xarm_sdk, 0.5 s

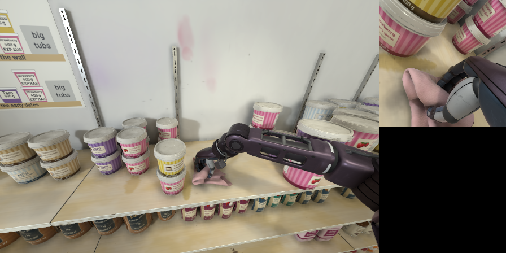R 501 4 1339, 0 0 -100, 57 82 0, 34, tips 12 14 105, 18 60 106, 4 61 105, -11 55 102, -23 62 92. Base. Head 7 25. Camera 141 10 1688, 90 12 -42, 13 -99 0
arm.set_servo_cartesian([500.6, 3.7, 1339.3, 179.7, 0.1, 145.1])
arm.set_gripper_position(356)
arm.move_thumb(12.2, 14.4, 104.7)
arm.move_index(17.6, 60.3, 105.8)
arm.move_middle(3.6, 61.2, 105.0)
arm.move_ring(-10.6, 54.7, 101.7)
arm.move_little(-22.9, 62.1, 91.5)
base.move(0.0, 0.0, 0.0)
head.move(7.3, 25.0)

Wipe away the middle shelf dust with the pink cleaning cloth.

arm.set_servo_cartesian([500.6, 2.4, 1335.1, 180.0, 0.0, 145.1])
arm.set_gripper_position(165)
arm.move_thumb(13.0, 23.4, 104.7)
arm.move_index(17.7, 48.5, 105.9)
arm.move_middle(3.6, 52.4, 105.4)
arm.move_ring(-10.6, 47.2, 101.8)
arm.move_little(-23.0, 52.6, 91.6)
base.move(0.1, -0.1, 0.0)
